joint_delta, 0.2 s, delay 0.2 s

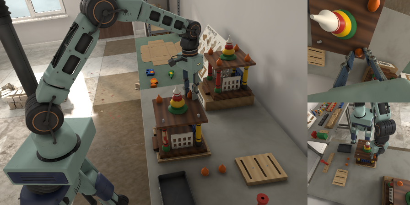R joints -32 37 4 81 -3 62 -5, 501 321 211, 1 0 -100, -66 75 -1, 37. Torso joints 405. Base. Camera 471 -565 765, -13 82 -55, 99 9 -10

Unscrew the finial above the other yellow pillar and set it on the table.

R421503380499582502999500
